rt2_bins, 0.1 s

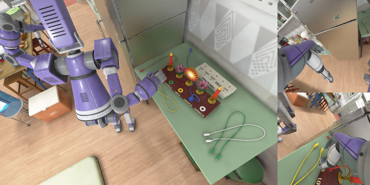R 36 -450 71, 21 -23 -95, 73 68 0, 21, tips 16 21 107, 17 71 108, 6 44 74, -10 40 66. L 267 218 429, 0 0 -100, -82 57 0, 96, tips 15 12 123, 21 -106 124, 4 -106 125, -13 -107 122. Base. Camera -556 -434 924, 51 11 -85, -8 -98 -17

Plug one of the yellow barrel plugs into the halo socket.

0 130 130 122 126 129 114 207 128 128 128 128 127 128 128 128 128 128 128 128 128 128 128 128 128 128 0 128 128 128 128 128 128 128 128 128 128 128 128 128 128 128
